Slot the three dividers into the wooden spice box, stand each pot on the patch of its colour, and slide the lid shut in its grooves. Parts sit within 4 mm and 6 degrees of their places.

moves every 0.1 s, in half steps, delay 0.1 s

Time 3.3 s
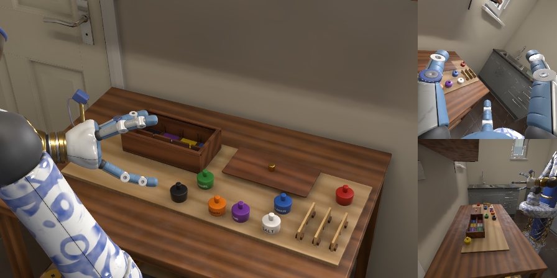C537 R466671482597507522522501402142t500418647i571541647m429541647e430619408

hold
B502503499
B507512495
B513523489
B520535484
B525543481
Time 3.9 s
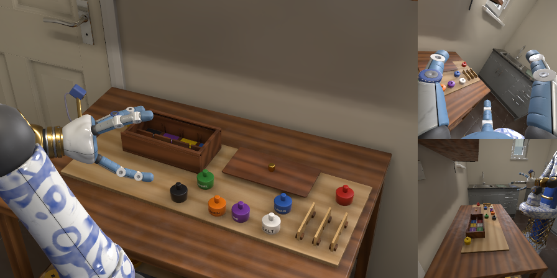C537 R462671487598507520520501402142t500418647i571541647m429541647e426619413

B530550478
B532553476
B532554476
B531553477
B529549478
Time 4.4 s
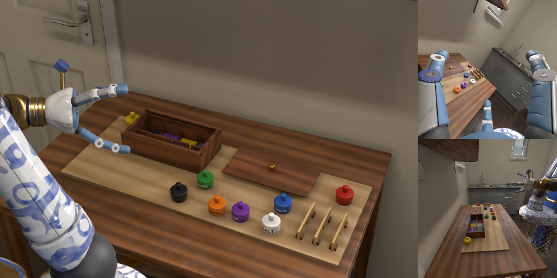C537 R450671511599507511511501401142t500418647i571541647m429541647e408619438

B525541481
B519532485
B512522490
B506511495
hold
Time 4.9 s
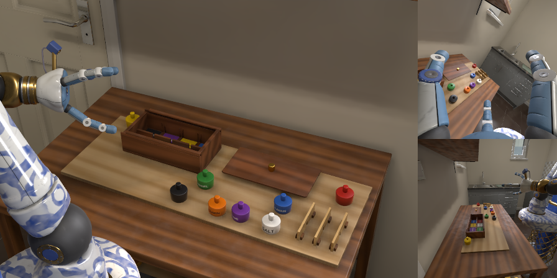C537 R442671527600506506506501400142t500418647i571541647m429541647e395619458

hold
hold
hold
hold
R504500514502496501500t500502500i499499500m501499500
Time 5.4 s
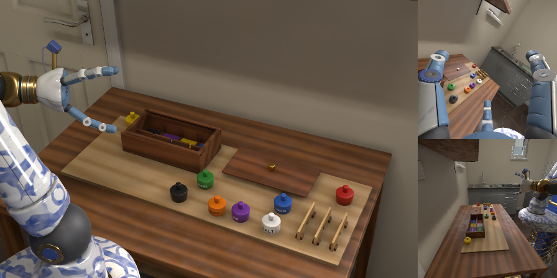C537 R443671527600507506506501400142t500418647i571541647m429541647e395619459

R511500533502492501500t500507500i494497500m506497500
R519502560504486501500t500512500i490494500m510494500
R527504583506480502500t500511500i490495500m510495500
R531504597506476502500t500509500i491495500m509495500
R533504600504472501500t500506500i491495500m509495500
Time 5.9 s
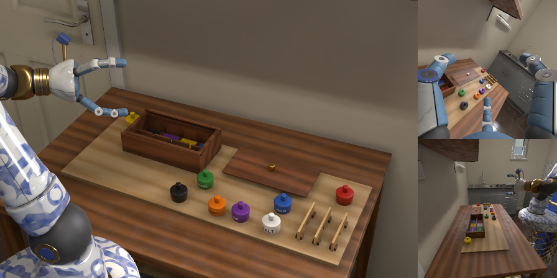C537 R447672541598507517516504401123t500431647i560535647m440535647e393621463

R534504600501470502500t500505500i491494500m509494500e492512533
R537508599499470504500t500505500i491495500m509495500e493514536
R537510599497470503500t500506500i491495500m509495500
R539514598497470503500t500507500i491495500m509495500
R544520595494470505500t500508500i491494500m510494500
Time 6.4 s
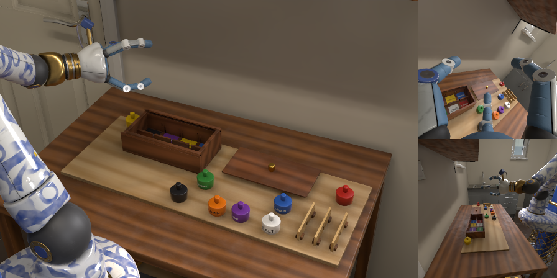C537 R457674569591509540539504408097t500440647i547527647m453527647e391625474

R547524594491470503500t500508500i490494500m510494500
R553530589488470505500t500508500i490494500m510494500
R556536584483468507500t500508500i489494500m510494500
R561544575481468509500t500509500i489494500m511494500e529518550
R566550564478470510500t500512499i489494499m511494499
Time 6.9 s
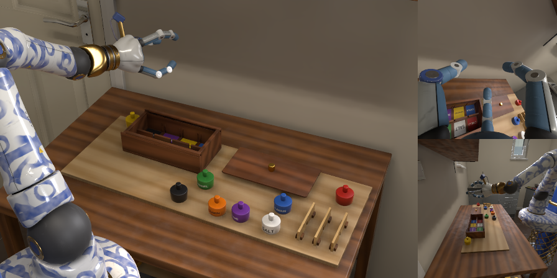C537 R470683593578519560561497421067t500452647i533519647m467519647e395630489

R570558551476472511500t500512499i489493499m511493499
R576564538475474513500t500512500i489493500m511493500
R580568520473476515500t500512500i491495500m509495500
R582568506470478516500t500511500i496498500m504498500
R582564491470482516500t500512500i496498500m503498500
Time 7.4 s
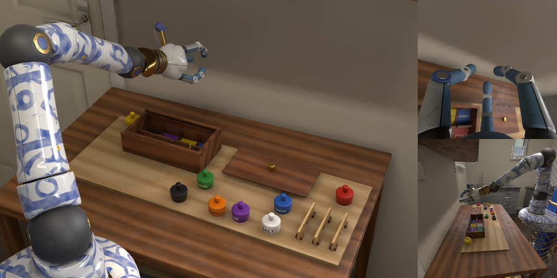C537 R490701604560541568578488438031t500470647i518510647m482510647e411633501

R582560477470484518500t500502499i496498498m504498498
R583550460470484518500t500508496i486492493m514492493
R585536446469486520500t500504500i499500500m501500500
R582522435471490520500t500502501i503502502
R578512428471492520500t500500502
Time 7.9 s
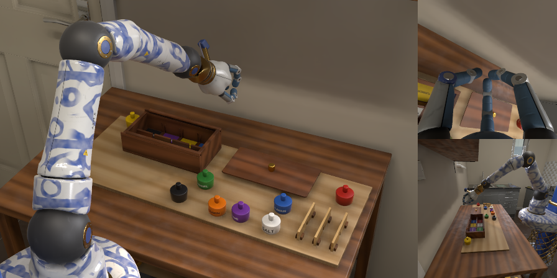C537 R509714596545565561586486452011t500481644i509505643m491505643e440632501

R572506419471494519500t500502499i498499499m502499499
R567506416472496517500t500510496i487492493m513492493
R562510412474498517500t500501500i499499500m501499500
R558516411476500518500t500504499i495497498m505497498
R552524409476502516500t500496503i508505504m492505504
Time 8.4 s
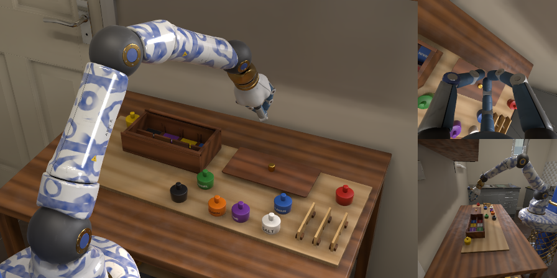C537 R529718572528586542591490459007t500485644i509505644m492505644e454632496

R548530410477502514500
R544536411479502515500
R539542412481502515500
R534548414481504513500
R532554416482504511500
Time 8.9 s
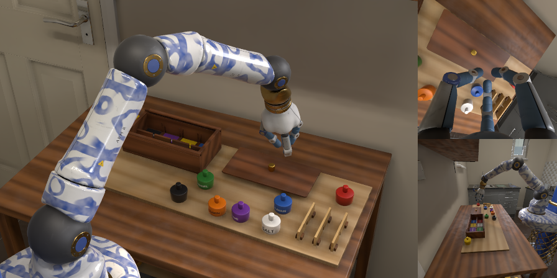C537 R541728547516596524591495459019t500482647i515509647m485509646e465636494

R530554413482504511500
R530550409481504513500
R526540406481506513500
R524530407484506512500
R520520420486506511500
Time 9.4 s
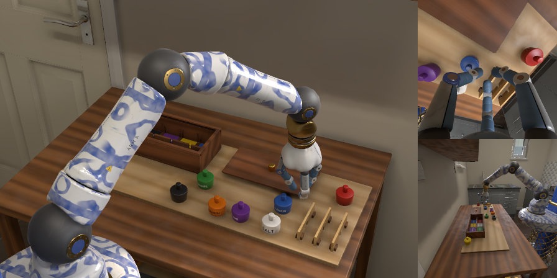C537 R548741523506600508590498456019t500482647i515509647m485509647e475642492

R515514438489504509500
R508506461492502506500
R503502476495502503500
hold
R501500498
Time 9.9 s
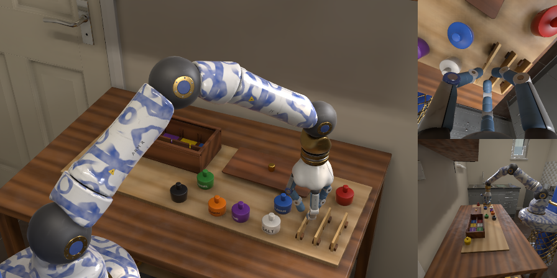C537 R551744510500600501588500453019t500482647i515509647m485509647e480645490

hold
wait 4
R501512504498498499500
R500524506
R500530506501498498500
R499530504501498498500t500503500i497499500m502499500
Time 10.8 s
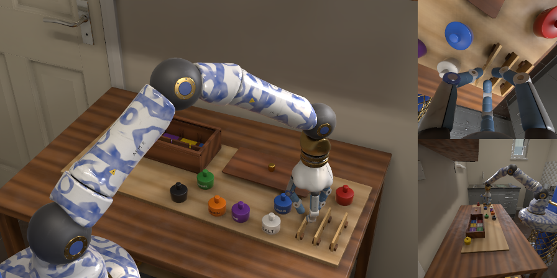C537 R551745510500600500589500454019t500482647i515509647m485509647e481647491

R499524502t500506500i496497500m504498500
R499516502i495497500
Rt500506500i495497500m504497500
Ri495497500m504497500
Rt500500499i500500499m504497500
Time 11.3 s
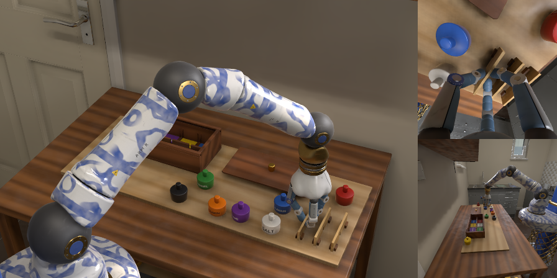C537 R551751511501600500589499455010t500488647i511507647m488507647e482649492

Ri501500499m505497499
Rt500500499m506496499
Rt500507497i493495497m506496496
Rt500517492i481489489m515490489
Rt500525486i473484480m523485480
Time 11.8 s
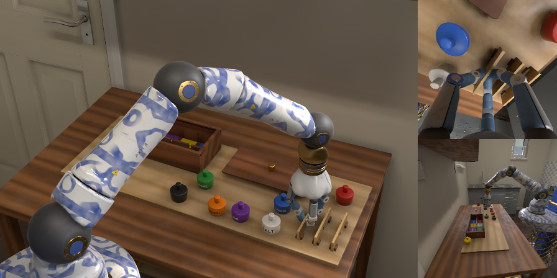C537 R551751511501600500589499455006t500487647i510506646m494505647e482649492

R501498498t500525484i475484479m525483478
R501486498i475484478m524483478
R500468500t500523485m525484477
R493446508500498500500
R482432520500496500500
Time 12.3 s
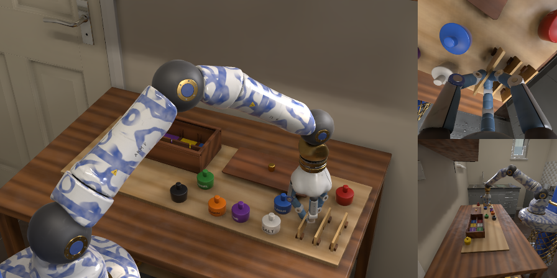C537 R551748511501600500589499455000t500490646i505505645m495505645e481647491

R461434538500494500500
R443446556500492500500
R431464569499490502500
R427480574499490502500
R425490576499490502500
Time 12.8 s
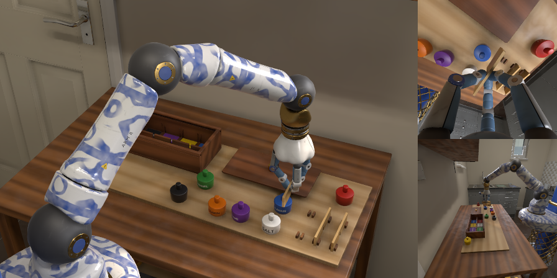C537 R539733523501600500592499461000t500490646i505505645m495505645e470639492

R425492576500490500500
R425492576500490500500
R424492577500488500500
R425494576499488502500
R425494576499490502500
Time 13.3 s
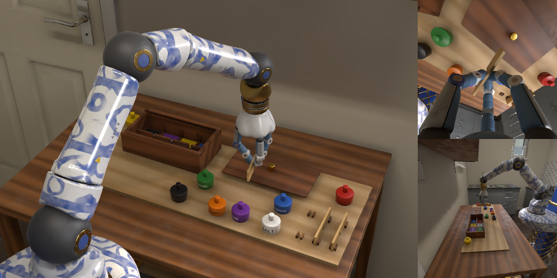C537 R519731543501600500595499470000t500490646i505505645m495505645e459636498

R425494576500490500500
R427492576502490501500
R425492576502490501500
R425494576500490500500
R427494576500490500500
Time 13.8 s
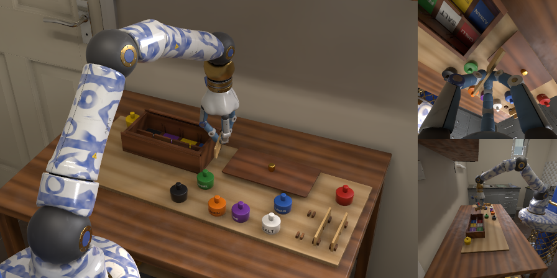C537 R499729564501600500598499479000t500490646i505505645m495505645e450638505

R430498573500492500500
R442506560
R458514542502498501500
R477518520
R491514508
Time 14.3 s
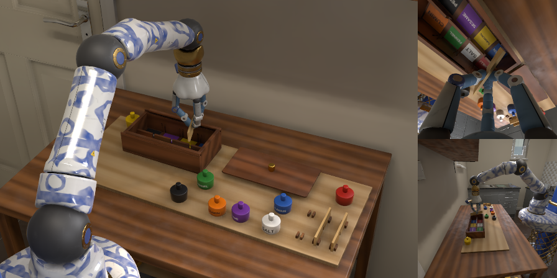C537 R482730581501600499599499485000t500490646i505505645m495505645e444645512

R499508502
hold
R502500499
hold
hold
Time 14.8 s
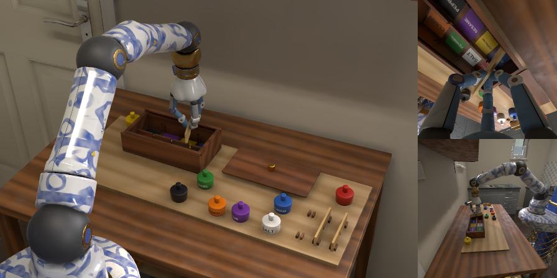C537 R481732582501600500599499485000t500490646i505505645m495505645e444646513

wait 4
R498504499499500502500
R496508499501500502500
R498516499501504502500
R498520499502508501500
R498520499500520500500
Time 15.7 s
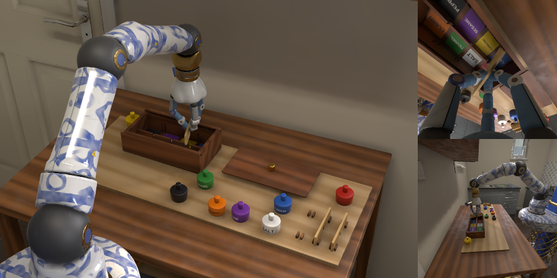C537 R481734582500600501599501484000t500490646i505505645m495505645e444646513

R499516498500530500500
R501516498500534500500
R501520498500534500500
R500524500500524500500
R500524500
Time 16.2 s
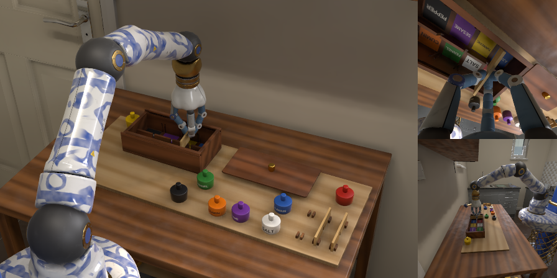C537 R481739581499600501591501460000t500490646i505505645m495505645e443648515

R500524500500504500500
R500524500
R500524500
R500520500
R502512501
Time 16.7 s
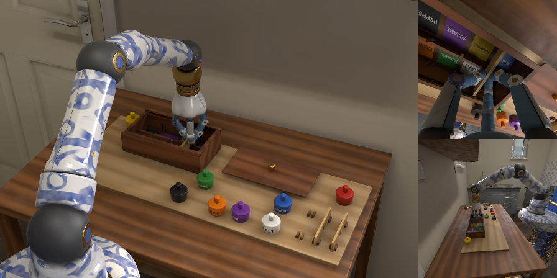C537 R481745581499600501589501455000t500490646i505505645m495505645e443650516

hold
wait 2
R502498501
R502492501
R502482501
R500476500
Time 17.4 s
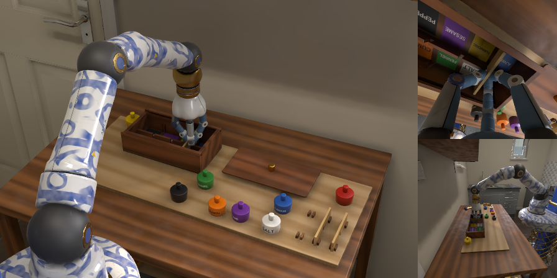C537 R481745581499600501589501455000t500490646i505505644m495505645e443650516

R500474500500498500500
R500474500500494500500
R501476498500482500500
R501476498500470500500
R500478500500464500500
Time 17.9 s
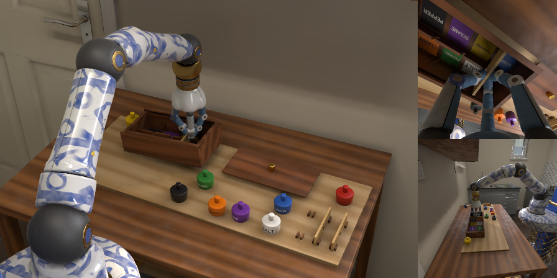C537 R481739581499600501592501460000t500490646i505505644m495505645e443648515

R500482500500466500500
R500488500500480500500
hold
R500498500500498500500t500523485i477483479
hold
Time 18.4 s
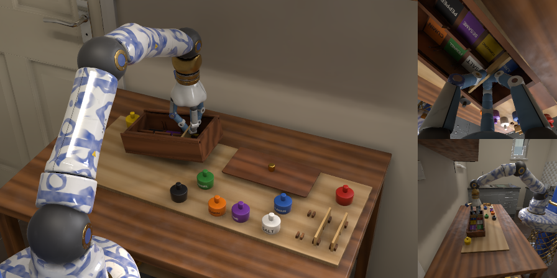C537 R481736582500600501598501481000t500490646i504506644m494504645e444646514

hold
R501496498499488502500
R504494499501476502500
R506494500503468503500
R506494500503466503500
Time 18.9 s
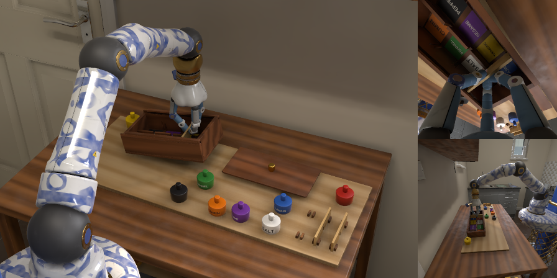C537 R481736582499600501600502490000t500490646i503506644m493503645e445646513

R504494499501470502500m527485477
R504496499501478502500
R502506499
R502516499500502500500e494508507
R501518498500516500500i480482481
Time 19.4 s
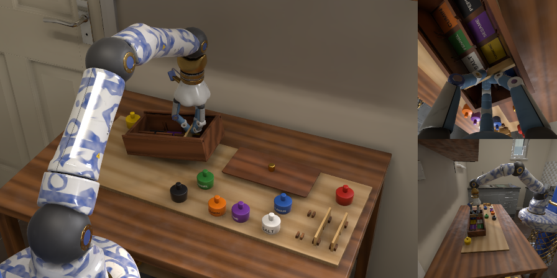C537 R483736582496600502599504512001t500490646i501507643m492502646e448646512

R498516499500528500500
R499514498500532500500
R498514499500532500500
R498514499501524498500
R501516498501516498500
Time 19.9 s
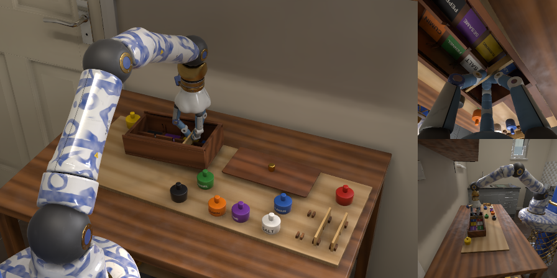C537 R483741581497600503599504489001t500490646i501507643m492503646e446648514

R501518498
R500518500
R500522500
R500520500
hold
